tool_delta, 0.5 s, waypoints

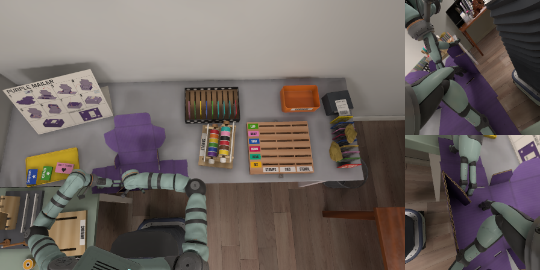R -336 1374 129, 28 90 -34, -57 44 70, 81, tips 13 -31 89, 18 110 89, 4 114 89. L -480 1400 117, 8 99 -10, -99 7 -10, 81, tips 13 31 89, 17 -109 90, 3 -111 91. Base. Camera 2206, -1 96 27, 100 1 0

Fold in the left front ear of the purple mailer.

R499500508504500500500t497501501i500500501m502494505 L510494497500500500500t500499501i501498498m500500500 B500501500
